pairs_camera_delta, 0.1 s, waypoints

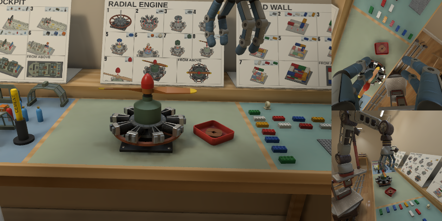R 143 -145 612, -1 91 41, 53 36 -77, 70, tips 19 -43 146, 18 43 146, -18 42 146, -18 -42 146. Base. Camera 355, 2 -92 -40

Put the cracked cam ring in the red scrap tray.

position x=+2 y=-16 z=-9 rotation rx=-0.4 ry=+0.3 rz=+0.5 thumb thumb_x=+0 thumb_y=+0 thumb_z=+0 index index_x=+0 index_y=+0 index_z=+0 middle middle_x=+0 middle_y=+0 middle_z=+0 ring ring_x=+0 ring_y=+0 ring_z=+0 | base forward=+0 left=+0 turn_left=+0.0
